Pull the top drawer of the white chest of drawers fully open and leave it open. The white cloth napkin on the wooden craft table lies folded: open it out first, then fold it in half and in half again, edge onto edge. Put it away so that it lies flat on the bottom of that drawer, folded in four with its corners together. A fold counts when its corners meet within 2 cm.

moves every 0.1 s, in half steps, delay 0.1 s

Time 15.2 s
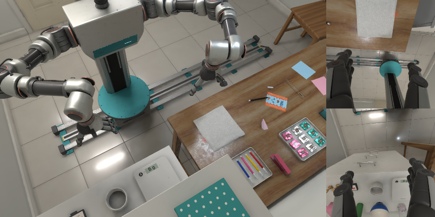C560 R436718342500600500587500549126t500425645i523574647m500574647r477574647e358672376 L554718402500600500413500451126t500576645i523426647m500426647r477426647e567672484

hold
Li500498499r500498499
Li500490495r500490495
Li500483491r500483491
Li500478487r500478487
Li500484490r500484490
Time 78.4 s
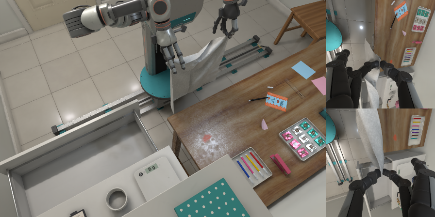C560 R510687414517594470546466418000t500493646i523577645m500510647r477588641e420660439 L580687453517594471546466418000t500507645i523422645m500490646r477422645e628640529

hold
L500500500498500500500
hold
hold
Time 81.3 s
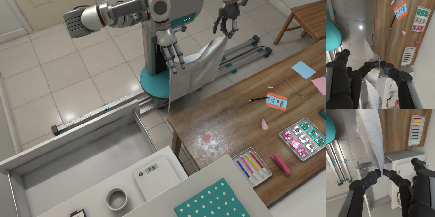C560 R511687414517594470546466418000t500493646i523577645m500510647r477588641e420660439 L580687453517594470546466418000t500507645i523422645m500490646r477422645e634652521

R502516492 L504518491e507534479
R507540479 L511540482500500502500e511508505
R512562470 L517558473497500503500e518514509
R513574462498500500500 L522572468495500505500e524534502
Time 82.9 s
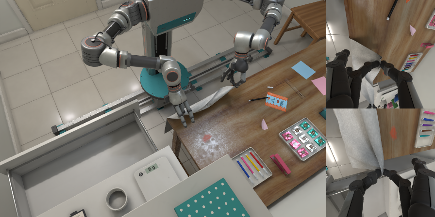C560 R526746379520591464545459421000t500493645i523578645m500510647r477588641e432685424 L601745421503590456552461424000t500507645i523422645m500490646r477422645e647694514

R540558423491500496500 L545552425487500509500
R542552420489500495500 L548546421487500509500
R543546416489500493500 L549538417486498507500
R546538415491500494500e567530486 L550528415487496503500
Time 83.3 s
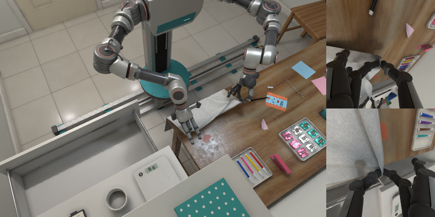C560 R534759362523588459543453423000t500493645i523578645m500510647r477588641e443692419 L611757405498586449555458428000t500507645i523422645m500490646r477422645e646705510

R546530415491500494500e571530489 L547520417489498501500
R545526416491500496500e576532492 L547514419491498502500
R542522424491500496500e575528496 L543510424491496502500
R538518431491500496500 L538510431492498500500
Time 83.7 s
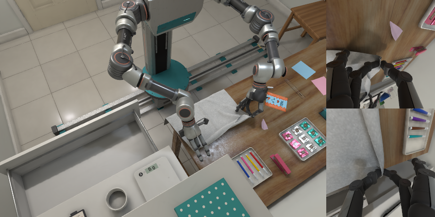C560 R544767344526585454542447426000t500493645i523578645m500510647r477588641e459699417 L622762387496582443558455432000t500507645i523422645m500490646r477422645e636712502

R533512440493502496500 L531506440492498500500
R529510449493502496500 L527506449
R519508464495500497500 L519508464494498499500
R512506476 L512510476i500504502
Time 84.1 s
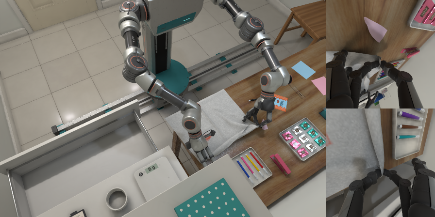C560 R552770331528582450540443429000t500493645i523578645m500510647r477588641e474706418 L629763374496580440559454434000t500507645i523418643m500490646r477422645e620715491

R510504484t500533477i500498501m500453463 L506520485496498499500i500506503
R510506486498500500500t500528482i500495502m500459471r500498501 L505524487i500507504e458516486
R507506487t500523487i500495502m500466479r500497502 L509514482493498496500e464524489
R504506491t500519490i500497501m500472484r500499501 L512510476489498493500i500506503e484524498
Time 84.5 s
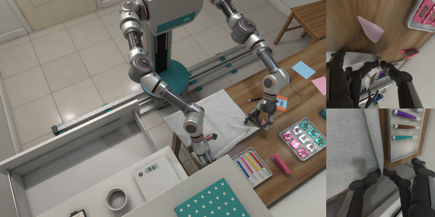C560 R554771327529581449540442429000t500493645i523577646m500510647r477588641e480709419 L630764373495581441560456433000t500507645i523415642m500490646r477422645e610714486

R503504495i500501500 Li500506503
Ri500502499r500501499 L506510485i500507504
Ri500503499r500502499 Li500507504
Ri500502499r500503498 Li500507504
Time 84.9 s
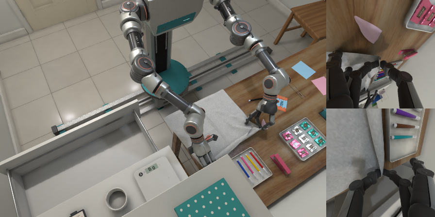C560 R554771327529581449540441430000t500493645i523575646m500510647r477585642e481709419 L631764372496580440560454435000t500507645i523410639m500490646r477422645e608716485

Li500507504
R503504495
R503506495 Li500507504
hold
hold
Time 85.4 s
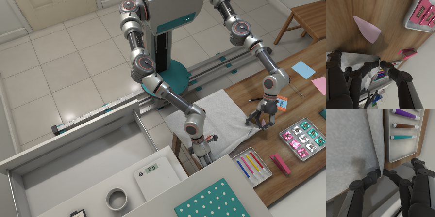C560 R554771326529581449540441430000t500493645i523577646m500510647r477586642e482710419 L631764372496580440560454435000t500507645i523409638m500490646r477422645e607716485

hold
Li500507504
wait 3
L507508489e515502506
R499502498 L510506492e532498512
L511504497e545492517
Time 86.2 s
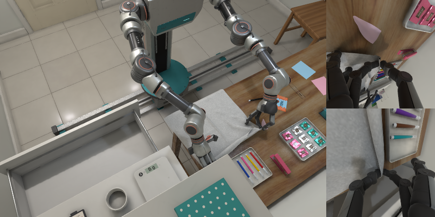C560 R554772326529581449540441430000t500493645i523577646m500510647r477586642e482709419 L631763372497580440560454435000t500507645i523409638m500490646r477422645e608716486

R498502500 L512504501e554490522
Li500507504e539494516
L504506499i500507504
L503506497i500507504
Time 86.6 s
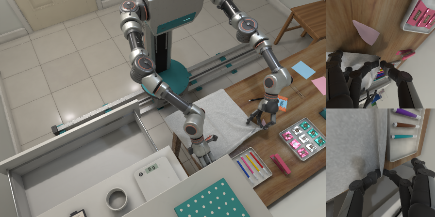C560 R554772326529581449540441430000t500493645i523577646m500510647r477586642e481709419 L632763372497579439560453436000t500507645i523412639m500490646r477422645e616713489

Li500507504
hold
L503506495497502497500
hold
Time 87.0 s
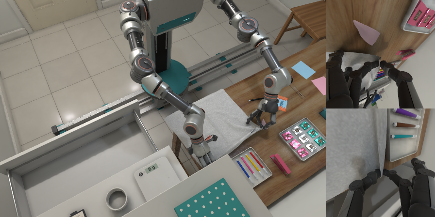C560 R554772326529581449540441430000t500493645i523577646m500510647r477586642e481709419 L632763372497579439560453436000t500507645i523412640m500490646r477422645e617713489

R500502500 Li500507504
hold
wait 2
Rt500516492i500503498m500475487r500504497 Lt500469478i500505503m500543467r500498499
Rt500501497i500513493m500492494 Lt500488491i500497498m500523486r500488494
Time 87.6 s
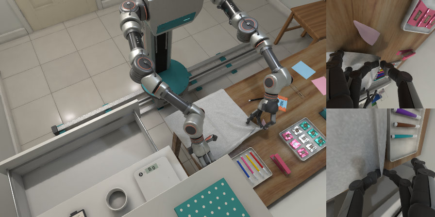C560 R553772326529581449540441430000t500493645i523577646m500510647r477586642e480709419 L632763373497579439560453436000t500507645i523413640m500490646r477422645e616713489

Rt500484500i500518489m500511499r500511492 Lt500513499i500491494m500494499r500478487
Rt500478500i500522486m500518500r500517486 Lt500523500i500487491m500482501r500482489
Rt500476500m500522501 Lt500525500i500486489m500477502r500487491
Rt500485500i500509493m500513501 Lt500518501i500486489m500482502r500493494
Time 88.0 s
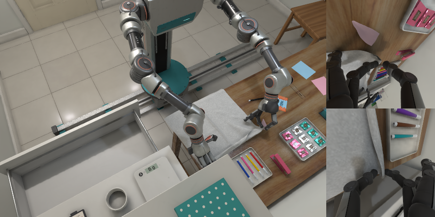C560 R554771326529581449540441430021t500481645i523597634m500520646r477594636e480709419 L633763372497579439560452436018t500518644i523407637m500483645r477403634e616713489

Rt500488500i500503497m500505500 Lt500508500i500488490m500493501
Rt500489501r500507494 Lt500502500i500492493
Rt500489501i500503497r500504496 Li500494494m500501500r500497497
Rt500489502i500503498r500504496 Lt500499500i500495495
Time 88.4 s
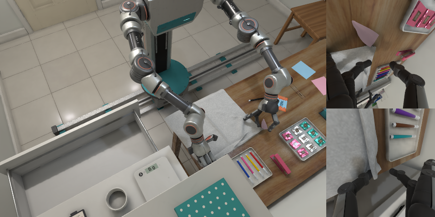C560 R554771326529581449540441430036t500475643i523599632m500528647r477600631e480709419 L633764372497579438560452436042t500530645i523395627m500471647r477400631e617713489

Rt500488502r500501499
Ri500503497r500501499 Li500499498
Rt500488502 Li500502502
Rt500488503i500501499 Li500504504
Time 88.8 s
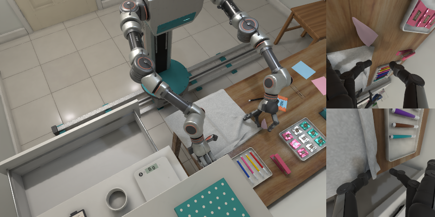C560 R554771326529581449540441430037t500473643i523602630m500528647r477603629e480709419 L633764372497579438559451436041t500530645i523391623m500472647r477400631e617714489

Rt500487503 Li500502502
Li500503503
R500498500t500487503 L500490498i500504504
R500476500 L502470500
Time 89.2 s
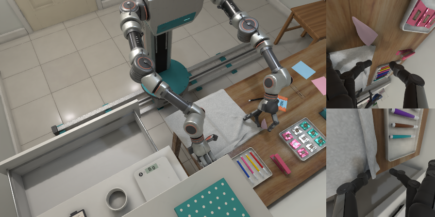C560 R554770326529581449540441430039t500471644i523603629m500528647r477602629e480709419 L633763372497578438559451436040t500530645i523395626m500472647r477400631e617713489

R496452509504500501500t500489502 L497454514504502499500
R487434528511500507500t500500501 L484446533514504495500
R476434546520500511500t500507499e480440497 L472450549520504493500
R471448559527500515500t500509498 L461464556527504490500
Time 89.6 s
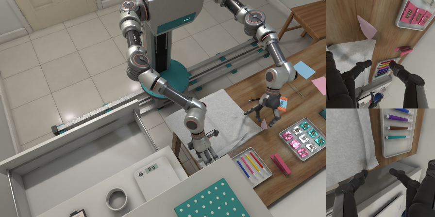C560 R552759330526585453542447426049t500461647i523603629m500528647r477602629e477702418 L631754377498582443557454432040t500530645i523398629m500472647r477400631e623704492

R468466564533500518500t500508498 L457480557531506491500
R468478564534500519500 L457490557533506492500
R470488563533500516500 L459500556532506496500
R473496561531500516500 L461508550531504499500
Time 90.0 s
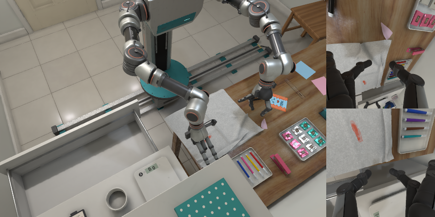C560 R544753344515595474547470417041t500470645i523603629m500528647r477602629e474693418 L622750389502592462552466421040t500530645i523398629m500472647r477400631e626692495

R474506553529500515500e510488502 L465516543529504501500
R478514546527500515500 L467522535526504502500
R482516541523500514500 L472522530524502504500
R485516535520500511500 L477518527520502503500
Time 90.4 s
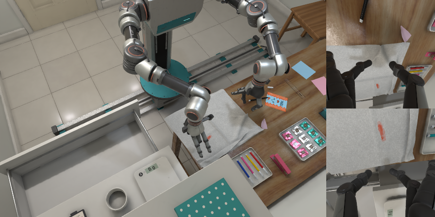C560 R539754356504600493549492413040t500470645i523603629m500528647r477602629e474691419 L614753399500598481550483415040t500530645i523398629m500472647r477400631e622690493

R487512528517500508500 L482514522516502502500
R490508522513500507500 L485512519512502501500
R494506515509500506500 L489508512508500502500
L495504505504500501500
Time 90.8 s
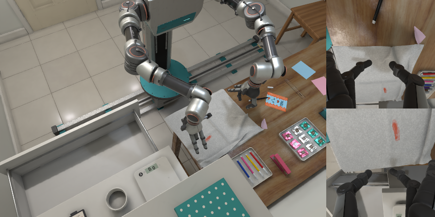C560 R536756361498600504549504413040t500470645i523603629m500528647r477603629e475692419 L610756404499600492549493413040t500530645i523398629m500472647r477400631e620692491

R500502502
hold
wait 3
R500498500
hold
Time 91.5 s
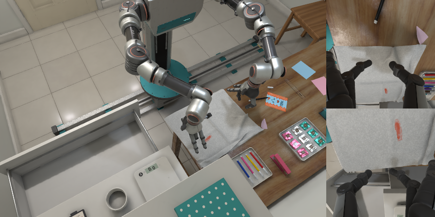C560 R536757362497600505549506413040t500470645i523603629m500528647r477603629e476692419 L610757404499600493549494413040t500530645i523398629m500472647r477400631e619692491

hold
hold
R501500496497500497500 L503502497501508496500
R504500493495500497500 L506502493500516492500
R506500491495500497500 L506500491499522489500
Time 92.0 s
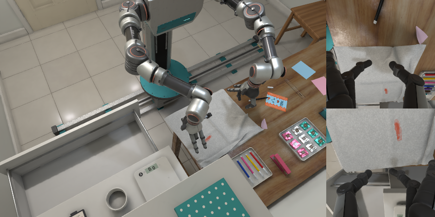C560 R536757362498600504549504413040t500470645i523603629m500528647r477603629e475692419 L610757404500600493547494412040t500530645i523398629m500472647r477400631e619693490

R509500490493500496500 L507500489499526487500
R509500488491500496500 L509500488498528485500
R508500485491500496500 L507500487498530483500
R510500484491500494500 L507500487498532483500
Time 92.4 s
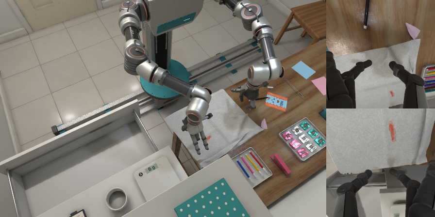C560 R538756359501600498549498413040t500470645i523603629m500528647r477603629e475692419 L612757401507599491529489405040t500530645i523398629m500472647r477400631e616692489

R513500483489500493500 L509502488498532485500
R513500483487500493500 L509502488498532485500
R513500483487500493500e494496499 L509500488498532483500
R511500480487500493500e496496499 L509500488498532483500
